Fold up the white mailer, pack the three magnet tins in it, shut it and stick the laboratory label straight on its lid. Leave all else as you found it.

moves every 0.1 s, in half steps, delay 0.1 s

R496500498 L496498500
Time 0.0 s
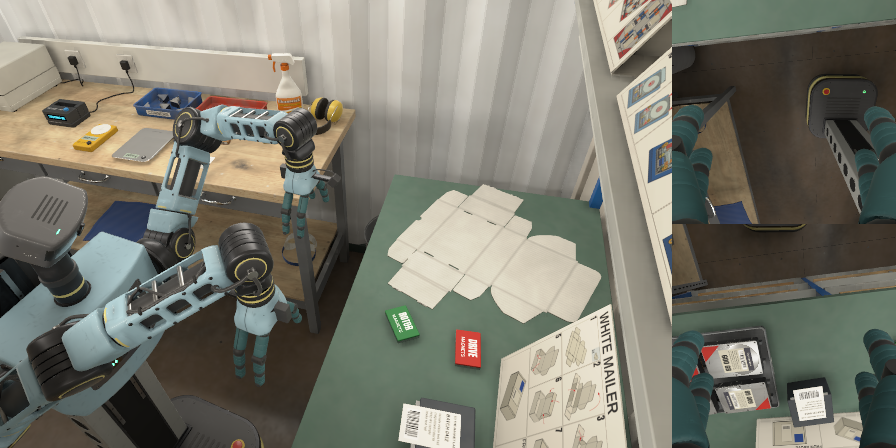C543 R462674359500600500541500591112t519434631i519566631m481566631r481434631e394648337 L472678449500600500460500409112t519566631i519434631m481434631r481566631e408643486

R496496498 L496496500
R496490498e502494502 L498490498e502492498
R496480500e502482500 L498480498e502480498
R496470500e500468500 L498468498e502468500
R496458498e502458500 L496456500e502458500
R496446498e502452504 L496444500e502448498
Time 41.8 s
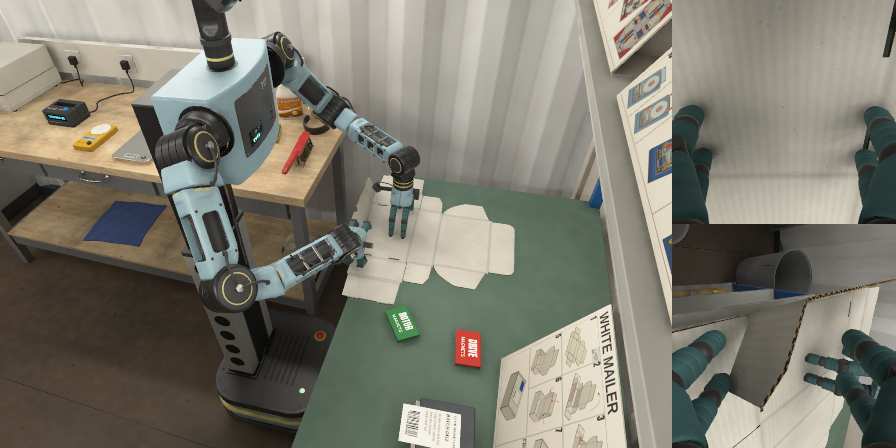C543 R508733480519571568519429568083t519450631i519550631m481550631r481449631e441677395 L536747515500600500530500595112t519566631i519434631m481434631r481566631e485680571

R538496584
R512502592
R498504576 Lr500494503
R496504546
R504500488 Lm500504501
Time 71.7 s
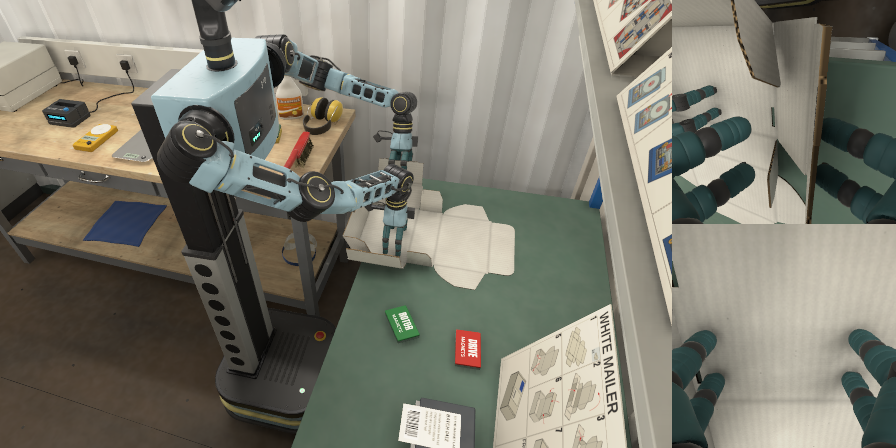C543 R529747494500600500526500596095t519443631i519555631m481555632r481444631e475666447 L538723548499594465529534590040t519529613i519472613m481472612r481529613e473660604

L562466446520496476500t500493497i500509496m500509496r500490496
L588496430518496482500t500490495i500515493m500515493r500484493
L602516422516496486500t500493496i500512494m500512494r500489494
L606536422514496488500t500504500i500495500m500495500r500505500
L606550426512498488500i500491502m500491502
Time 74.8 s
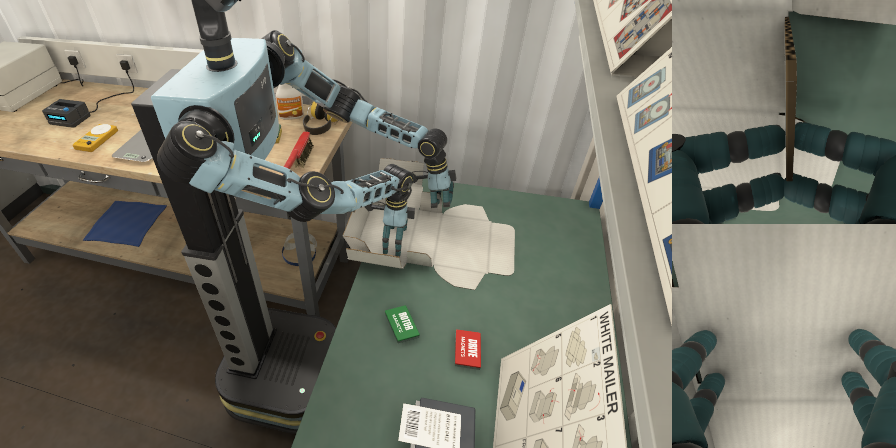C543 R529747494500600500526500596095t519443631i519555631m481555632r481444631e475666447 L571742524523596486529507595000t519509605i519495602m481495603r481506603e494674569

L500498496500500498500i500506498m500508496r500492496
L496492496502500496500t500493497i500507497
L488484498502498494500t500493496i500508495m500509494r500491494
L478478502502498490500t500492495i500509494
L468472508502498486500m500510493r500490493
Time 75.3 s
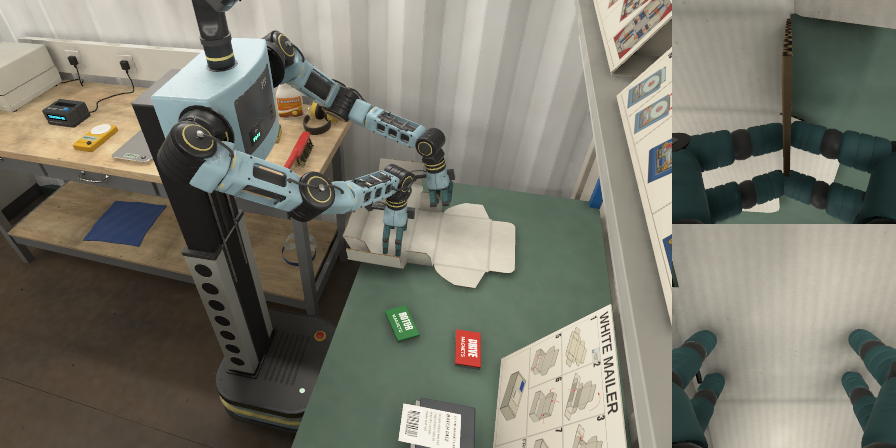C543 R529747494500600500526500597095t519443631i519555631m481555632r481444631e475666447 L569740524526596487529505596000t519508607i519495604m481495605r481505605e492675572

L460470512504498482500
L450472514504496482500t500491494i500510493
L444476514504496480500
L438482516504496480500i500511491r500489492
L434492516504496478500
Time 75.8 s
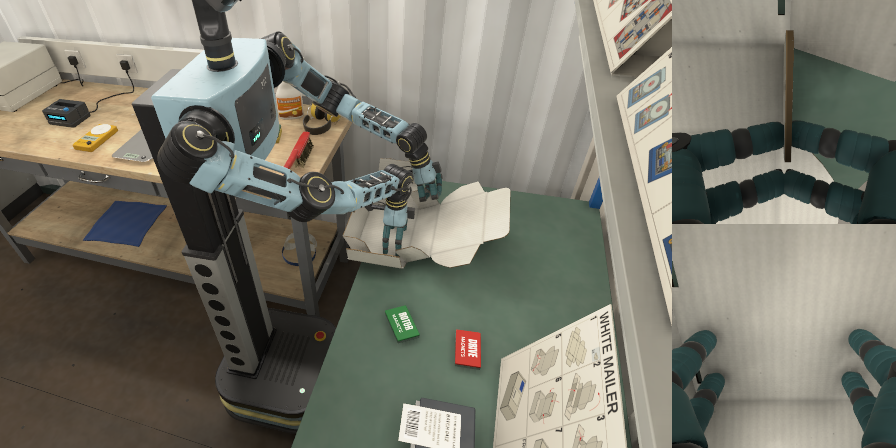C543 R529747494500600500526500597095t519443631i519555631m481555632r481444631e475666447 L559734527541591490527499596000t519508608i519495606m481495606r481505606e483675583

L432502516504496478500
L434510516504496478500
L438520514502496478500
L444526514502494480500
L458524510502496486500
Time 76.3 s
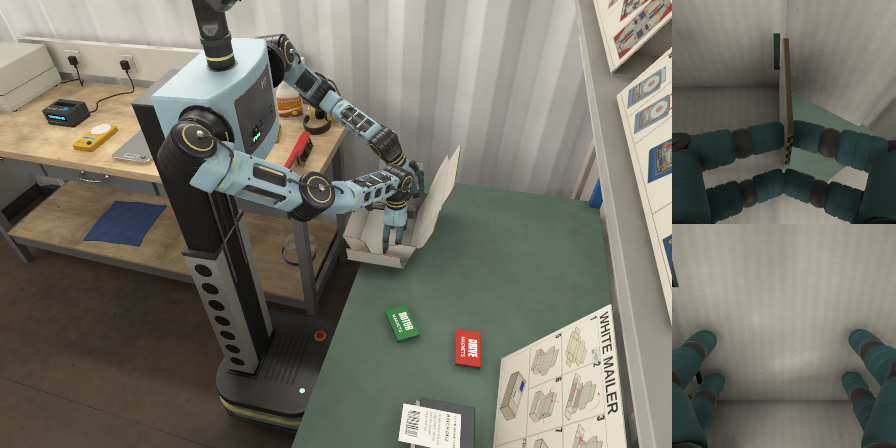C543 R529747494500600500526500597095t519443631i519555631m481555632r481444631e475666447 L548736530555583493523493597000t519508608i519495606m481495606r481505606e472674591

hold
Li500512489m500511492r500490493
hold
Li500512487
hold
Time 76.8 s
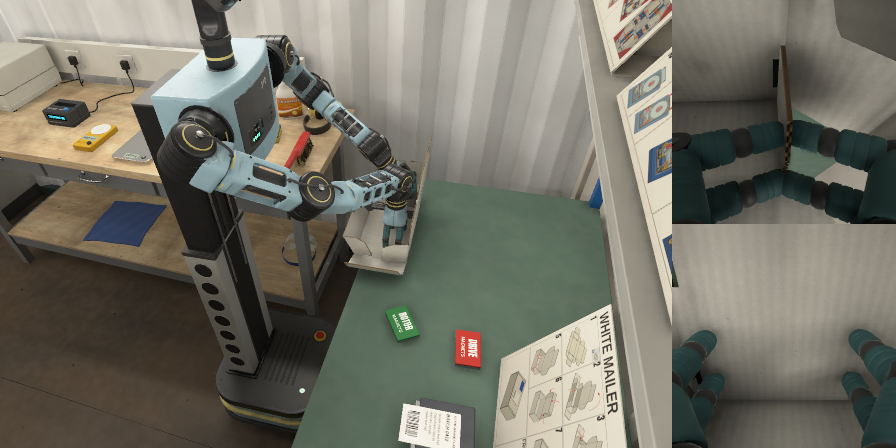C543 R529747494500600500526500597095t519443631i519555631m481555632r481444631e475666447 L547736531557582493522492597000t519508608i519494607m481495606r481505605e469674593

Li500513487r500491495
R496520492t500504501i500496501m500496501r500505501
R486486492t500513501i500481501m500482501r500519501
R476448492t500524501i500465499m500465499r500536500e508504436
R468416492498502498500t500531499i500453494m500453494r500546495 Li500513486r500491497
R462400488494502496500t500529494i500459488m500459488r500541488
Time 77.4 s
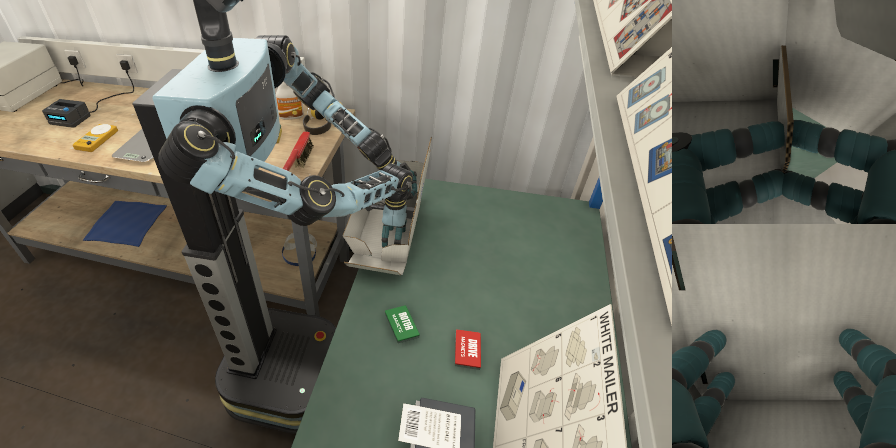C543 R527741493501600500527500596045t519465632i519527632m481527632r481473632e476667439 L547736531557582493522493597000t519508608i519495606m481495606r481505604e469674593

R462414478486502492500t500492498i500516498m500516498r500484498
R466432470480502490500t500485495i500526495m500526495r500475495
R470450464474502488500t500485498i500528503m500527503r500473503 Lr500490494
R474462458472502488500t500502498i500501499m500501499r500500499
R474478448468504490500t500502492i500501491m500501491r500499491
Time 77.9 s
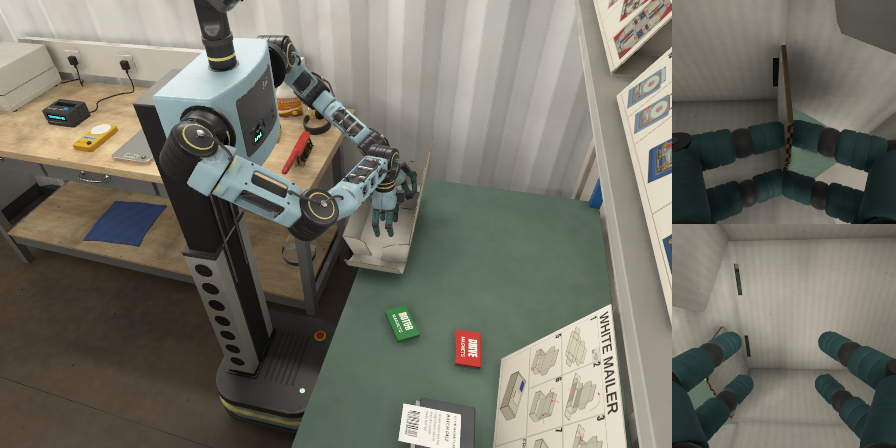C543 R521727488508599487528510595058t519462627i519536628m481536628r481464628e477665430 L547736531557582493522492597000t519508608i519495606m481495606r481505604e469674593

R474494438464504494500t500510485i500492484m500492484r500508484
R472514424460506502500t500503496i500499499m500499499r500500499
R474528420458506506500t500498498i500501496m500501496r500498496
R480526436468506508500t500501498i500500498m500500498r500500498
Rt500508494i500489492m500489492r500511493
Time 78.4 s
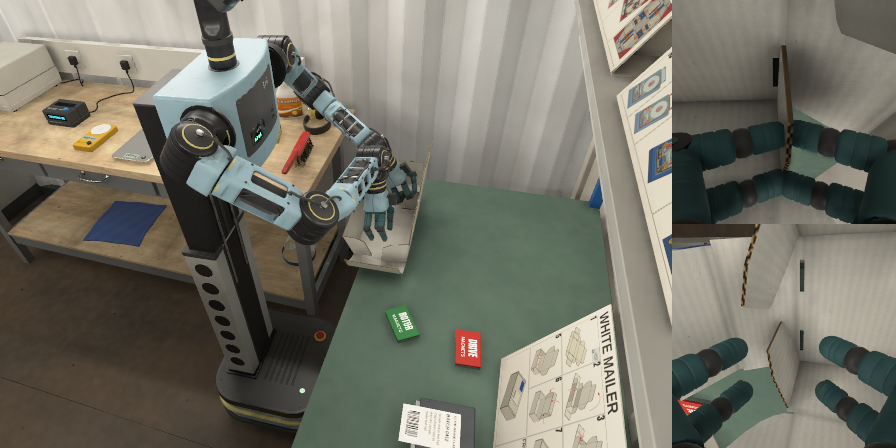C543 R516729474507593463531533589049t518467618i519532619m481532619r481467619e477665428 L547736531557582493522492597000t519508608i519495606m481495606r481505604e469674593

Rt500503496i500498495m500498495r500502495
Rt500501499i500499499m500499499r500501499
R498500496498500500500t500507496i500491495m500491495r500509495
R498500498t500501499i500498499m500498499r500501499
R498504498t500500498i500501497m500501497r500500497
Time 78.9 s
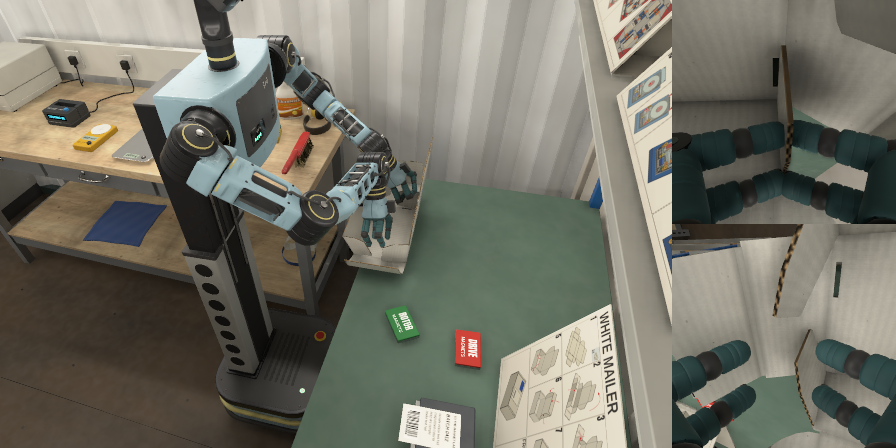C543 R516730472505591460531537588033t519475613i519524613m481524613r481476614e477665429 L547736531557582493522492597000t519508608i519495606m481495606r481505604e469674593

R496528496500500508500t500499499i500501498m500502498r500499498
R494558494498500516500t500499498i500503498m500503498r500498497 Lt500492494i500513485
R492580494498500522500t500501499i500498499m500498499r500502499
R492584496498500524500t500500498i500500498m500500498r500500498
R496564508504500518500t500502499i500497499m500497499r500503499
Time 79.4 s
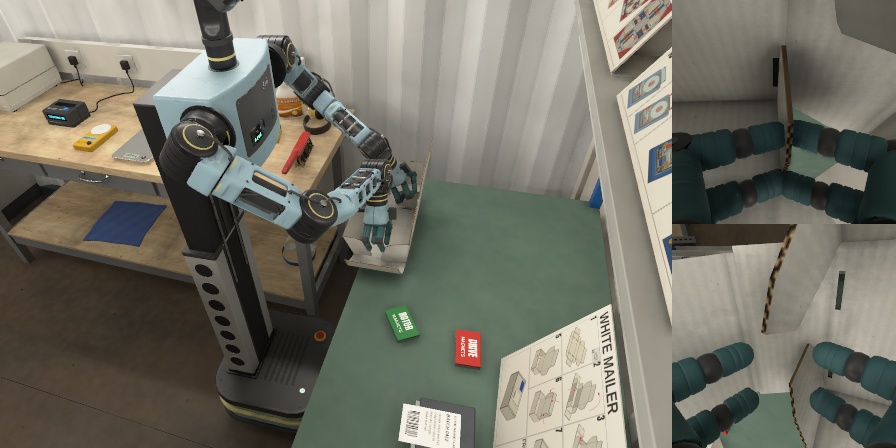C543 R515739472497591459528540587035t519474611i519525611m481525611r481475611e475667435 L547736531557582493522492597000t519508608i519495606m481495606r481505604e469674593

R500540522510498510500t500502498i500499498m500499498r500501498
R504522532516498504500i500498499m500498499r500501499
R504512534518498502500t500505497i500494496m500494496r500506496
R502502524520500500500t500501500i500498499m500498499r500503499
R498494510522500496500t500503498i500494497m500494497r500507497
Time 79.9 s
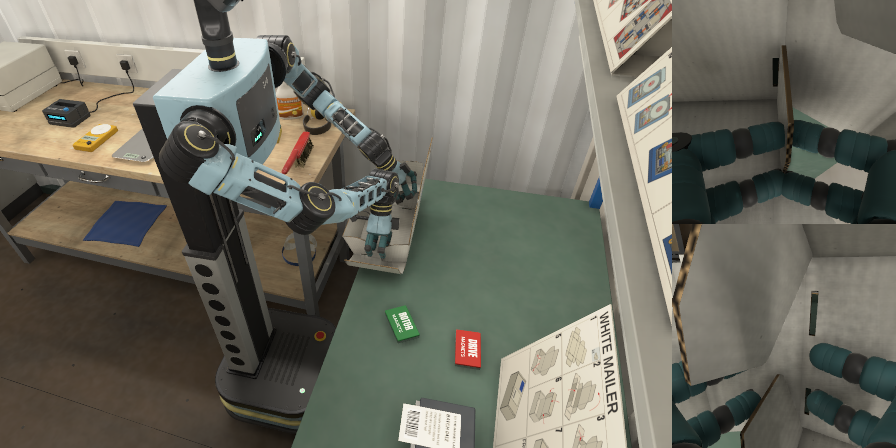C543 R515746477491594467524535591026t519478608i519520608m481521608r481479608e474668440 L547736531557582493522492597000t519508608i519495606m481495606r481505604e469674593

R498488498524500494500t500506497i500491496m500491496r500510495e500504438
R496484494524500494500t500507496i500489494m500489494r500511494e500502434
R496486494518500496500t500507497i500491496m500491496r500509495
Rt500506497i500493498m500493498r500507498
R498496498t500506498i500496500m500496500
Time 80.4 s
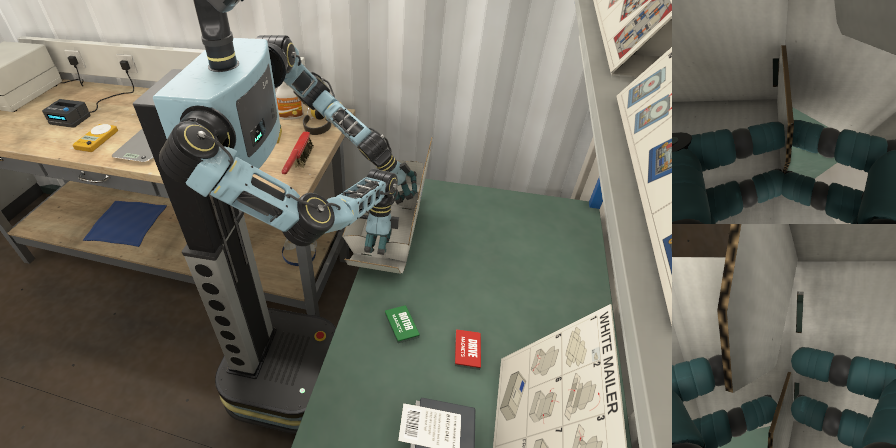C543 R515744477494598479525522594010t519484607i519510603m481510603r481490603e474669430 L547737531557582493522492597000t519508608i519495606m481495606r481505604e469674593

Rt500505498i500497501m500497501r500503501
Ri500498501m500497500r500503500
Rt500504499i500496500m500495499r500505499
Rt500504498i500496499m500494498r500506498
Rt500504499i500496499r500506498 Lt500493495i500513484
Rr500506497
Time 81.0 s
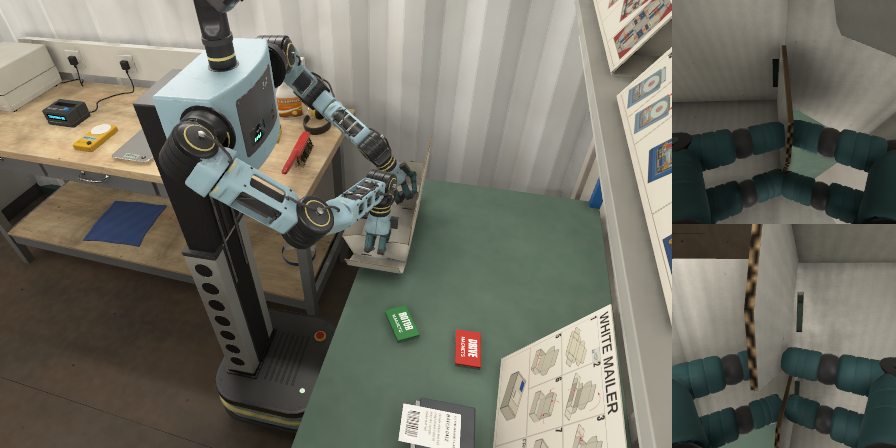C543 R515744477495598480526521594000t519490606i519505604m481507605r481493605e474669429 L546737531557582493522492597000t519508608i519495606m481495606r481505604e469674593

hold
Rm500494497
Rr500506496 Lr500491496
Rm500495497 Lt500494496i500512486m500510493
R500504498t500502499i500498499m500496498r500505497 Li500511487m500508495r500494499
R502504498502500500500t500501500i500499500r500504498 Lt500496498i500508492m500505497r500496500
R502506498m500497499 Lt500499499i500503497m500502499r500499500
R502506496 Lt500501500i500499500m500499500r500501500
R502506496502500500500t500501500m500498499r500503498 L498506498t500503499i500497500m500497499r500503500
Ri500500501 L498502500t500500499i500499500m500500499r500501501
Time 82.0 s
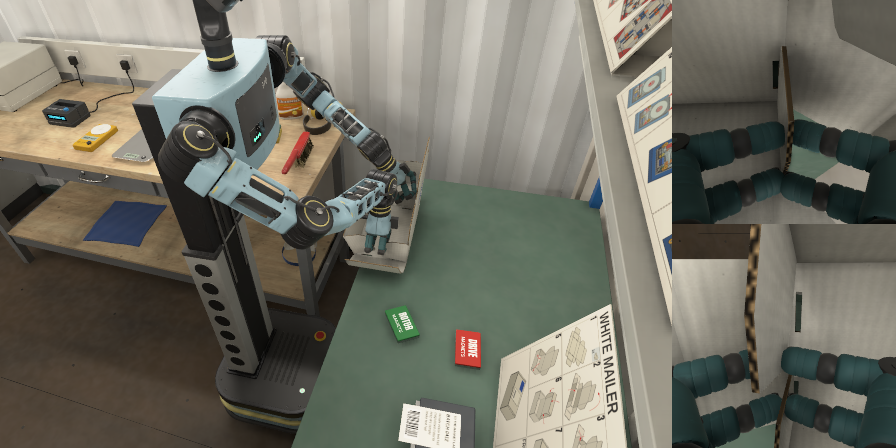C543 R515744477495598481526519595000t519490607i519506605m481507605r481492606e474669429 L546737531556582493522492597001t519510609i519493606m481492607r481506602e469674593

L498498500t500502500i500498500m500498499r500503502
L498494500500500504500t500506500i500494500m500494500r500508503
Rt500501499 L492486502500502516500t500514500i500486502m500487501r500519505
L484476504500504528500t500508500i500493502m500493502r500514506
Rm500499500 L478466508498504538500t500509500i500488502m500489502r500513504
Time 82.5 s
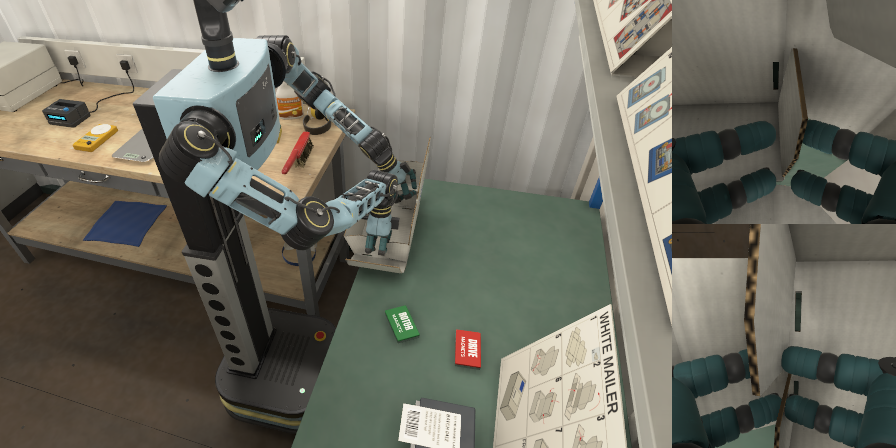C543 R516744477495598482526519595000t519490607i519506605m481507605r481492606e474669429 L545735531551586493523494597021t519521609i519483608m481483608r481519607e471673594

R498504498 L472460512496506544500r500506502
L466448528494506544500t500505502i500491503m500491503r500505503
L460436544492508542500r500503502
L458430566490506536500t500503503i500495503m500495503r500504503
L458432584488506532500t500503503i500496503m500496503r500504503
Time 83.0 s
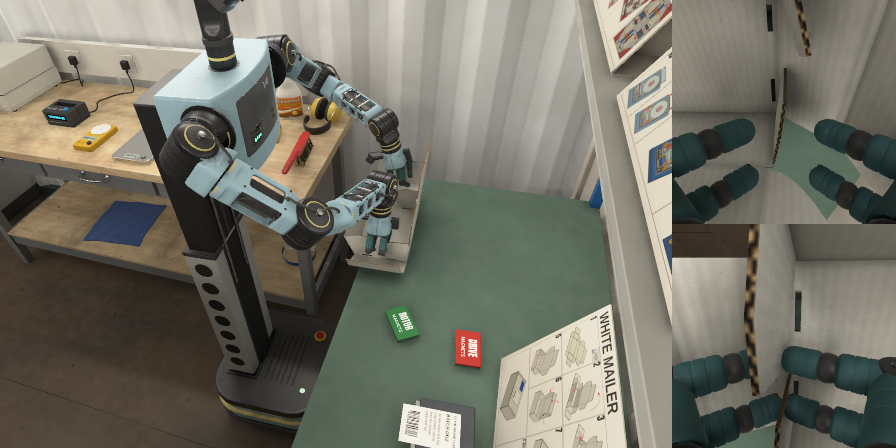C543 R516744477495598482526519595000t519490607i519506605m481507605r481492605e474669429 L538726538525596489528504596036t519527611i519474611m481474611r481526611e474663601

L468450602486506528500t500504504i500495504m500495504r500505504
Rm500499501 L480470616484506526500t500506504i500493505m500493505r500507505e480378560
L493490626482504524500t500506504
L503502632480504522500t500506505i500493505m500494505r500507505
Ri500499500 L507518626480502520500
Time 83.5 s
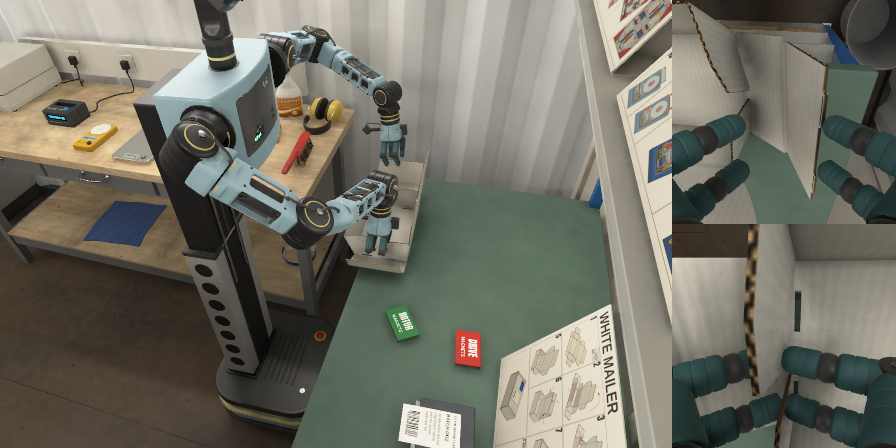C543 R516744477495598482526519595000t519490607i519506605m481508605r481492605e474669429 L534721563506597476529521593054t519535618i519465618m481465618r481535618e471639613

Ri500499499 L508534610480502520500t500504503i500496503m500496503r500504503
L504564576478502520500
L498590534476502522500
L490596488478502520500
R498504498 L486580452482502518500t500499500i500502500m500501500r500498500
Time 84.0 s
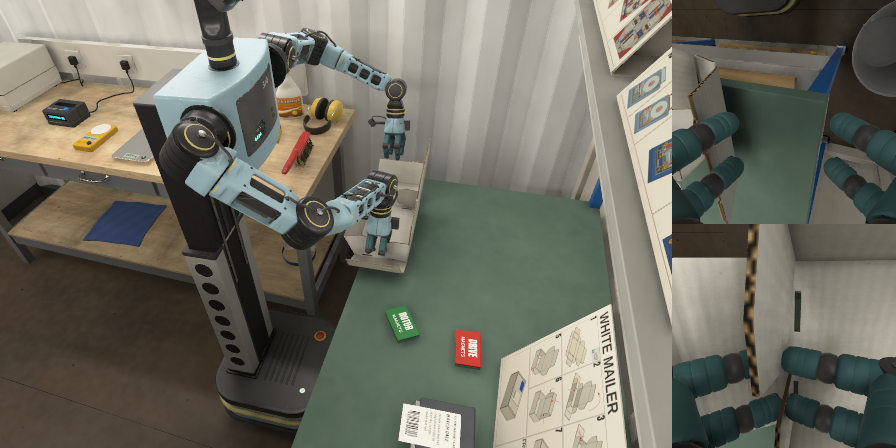C543 R516744477495598482526519595000t519490607i519506605m481508605r481492605e474669428 L535733575493592462526538589059t519538620i519462620m481462620r481538620e470651609

R504512496506500500500 L482540424486502512500t500499499i500501499m500501499r500499499
R508522494510500498500 L480502406488500506500i500501500m500501500r500499500
R512530494516500496500m500498500 L478474396488500504500t500497499i500505499m500505499r500495499
R510532494516500496500 L476464392488500504500t500495499i500508498m500508498r500492498
R508534496514500496500 L476468388486500504500t500493498i500510497m500510497r500490497
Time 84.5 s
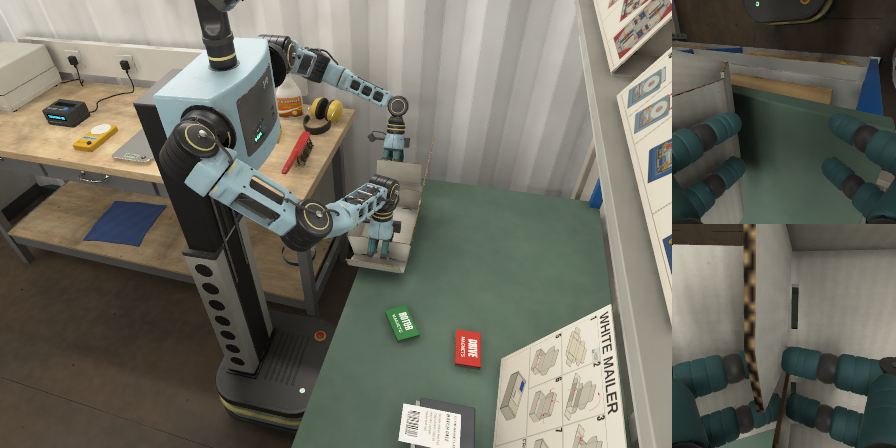C543 R518748477497599489526511596000t519490607i519506605m481508605r481493605e473670427 L531734555487588453523548584049t519534619i519468618m481468618r481532618e471658605

R504534496 L476476388486500504500t500494498i500508497m500509497r500492497
R502526498 L476486394488500502500t500495497i500506497m500506497r500494497
L478492406490500502500t500498498i500501498m500501498r500498498
L480498426t500503499i500492500m500492500r500506500
L484504446494500502500i500490501m500489501r500506500
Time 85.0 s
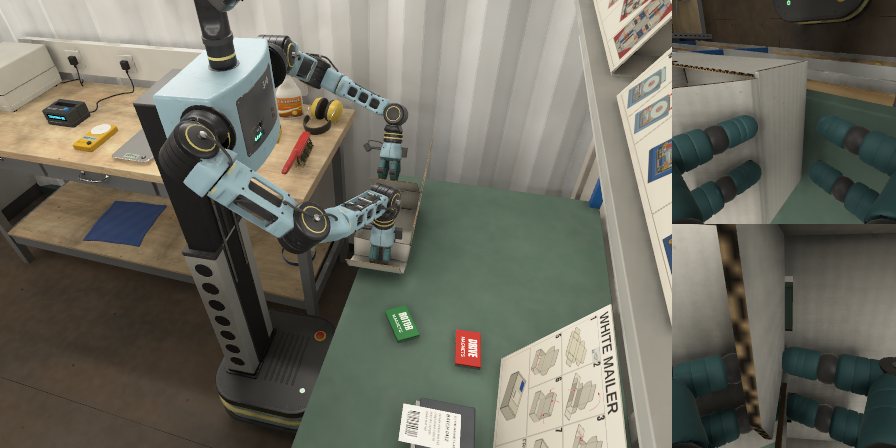C543 R519751477498600492526509596000t519490607i519506604m481508606r481493605e472671427 L527732538486584448522554581038t519529616i519475614m481476614r481527615e471663602

R496506498 L488510460i500489501m500488501
Rr500502499 L490514466t500501500i500496500m500495500r500501500
L492518476514502500500t500498498r500499498
Rm500498499 L494522484530502500500m500499500r500499499
Ri500500501 L496526492544502500500t500498499i500504499m500503499r500497499
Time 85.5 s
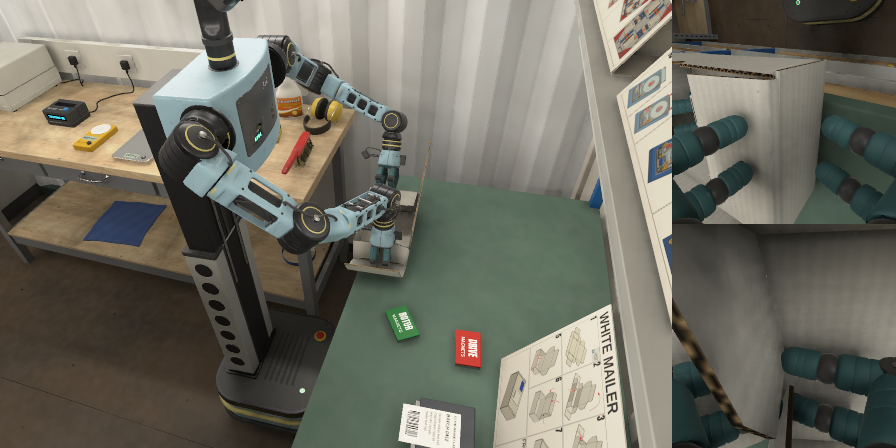C543 R519752476498600492526508596000t519490607i519506604m481508606r481492605e472671427 L525734532485586451523551583045t519530614i519469615m481470614r481530615e472666600

L498526496550502500500t500497500i500506498m500506499r500495499
L498528502552502500500t500498500i500506498
L500528504552504502500
Ri500499500 L500530508552504504500m500502500
L500530510550506506500t500498498i500503498m500503498r500498498
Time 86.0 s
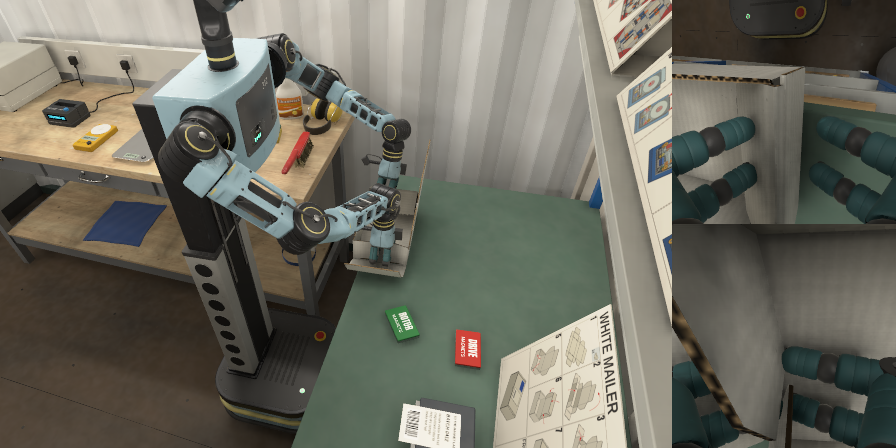C543 R519752476498600492526508596000t519490607i519506605m481508606r481492605e472671427 L525740533483597485525519595037t519528614i519475612m481474612r481525614e479669593

L500522508538504504500r500498498
Rt500500501r500502500 Lt500497498i500503498m500504498r500497497
Lt500497498i500503498m500505498r500497497
Ri500499499 Lt500496497i500505497m500506497r500495496
Rt500501499 L498502504t500495496i500505496m500506496r500495496
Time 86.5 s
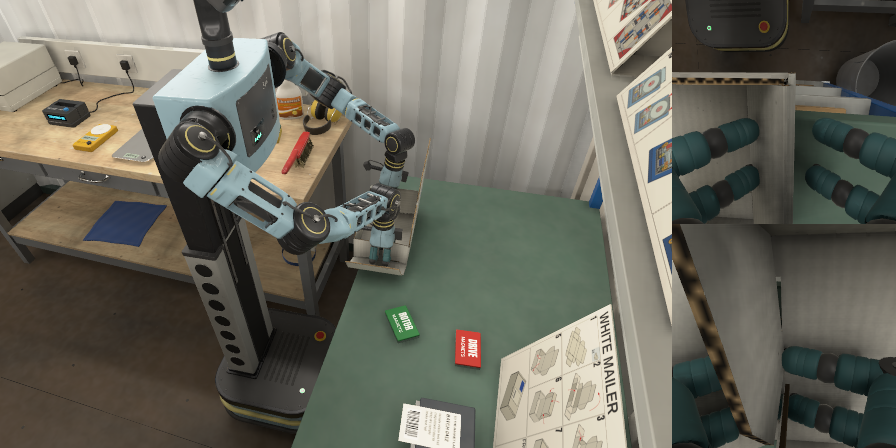C543 R519752477498600492526508596000t519490608i519506605m481508605r481492605e472671427 L525742534482598498526507596029t519524611i519478610m481478609r481522610e482672588

Lt500496496i500504496m500505496r500496496
Lt500501499i500496500m500497500r500504500
Lt500503501i500494502m500496502
L498500502500500502500t500501501i500498502m500499502r500501502
L494502504506500510500t500497499i500505499m500505499r500495499
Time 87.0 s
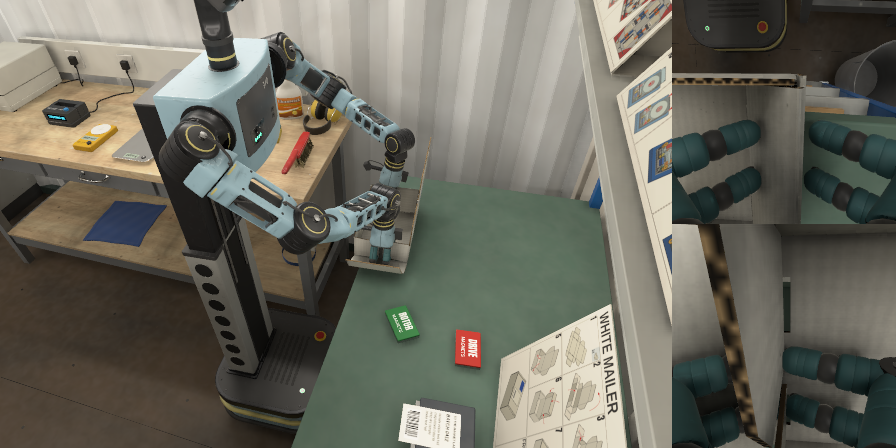C543 R519752477498600492526508596000t519490607i519506605m481508605r481492606e472671427 L525743534482598498526506596030t519523609i519477609m481476609r481522608e482672588

L490504508512502520500t500493497i500512495m500511495r500489495
Rr500503499 L488506510518502528500t500490494i500516490m500516490r500485490
Rt500500501 L488506512520504532500t500491494i500514490m500516490r500486491
L490504510514502524500t500492494i500513491m500515490r500486491
Rm500497499 L492502506508502514500r500487492
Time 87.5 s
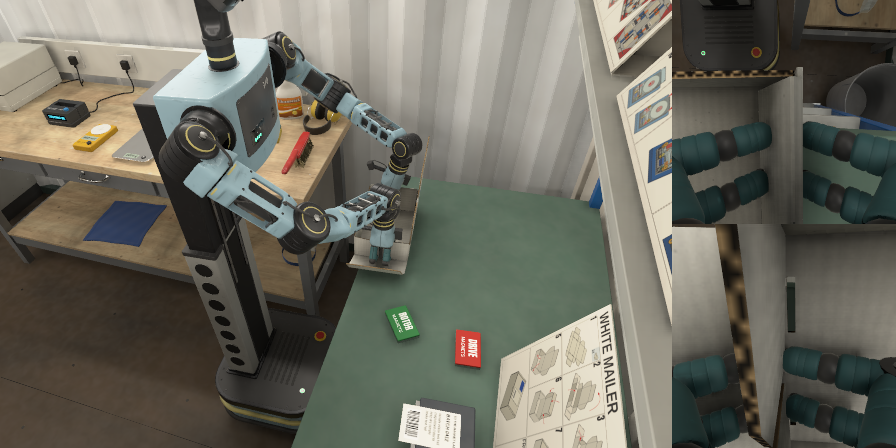C543 R519752477498600492526508596000t519490607i519506605m481508606r481492606e472671427 L523744536466594508526501596011t519514606i519487605m481485605r481514604e487673582

L494504504r500488494
Lm500511492
Lr500490495
L496504502502502502500t500497497i500508495m500509495r500492497
L498508508506504500500t500499499i500503498m500503498r500497499
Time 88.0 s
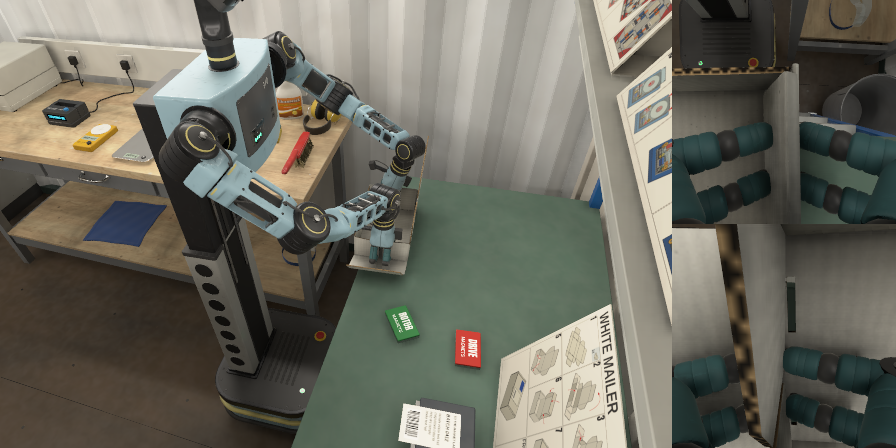C543 R519752477498600492526508596000t519491607i519506605m481507606r481492606e472671427 L523744537464593510526500597009t519513606i519487605m481485605r481513603e487673581

L500512516512508498500t500501500i500499500m500499500r500501500
L502522520516508496500t500502500i500498500m500498500r500502500
L502530520514508498500
L502534516512506498500
Rt500499501m500497498r500503498 L502532512508504498500
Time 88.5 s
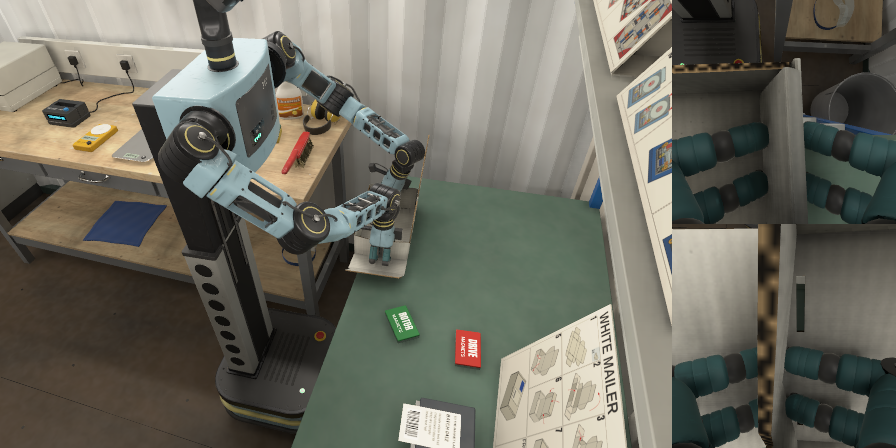C543 R519752477498600492526508596000t519491607i519507605m481508606r481492606e472671428 L523747539466592519530491595015t519515606i519484605m481483605r481515603e488674578

L500526508r500499500
L498524508504502500500i500502500
L498522508508502500500i500502500
L498518510514504500500m500502500
L498512512518506500500
